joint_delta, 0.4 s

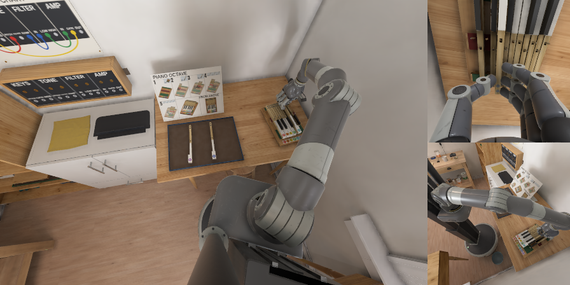R joints 20 75 25 49 -42 71 -142, 789 -105 88, 1 7 -100, -52 85 6, 7, tips 0 -17 175, 30 14 178, 0 14 178, -30 13 178. Torso joints 910. Base. Camera 0 172 918, 42 11 -90, 25 -97 0

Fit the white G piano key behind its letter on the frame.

R518496512530512455511493t500511496i500494497m500494498r500494498 B500500500
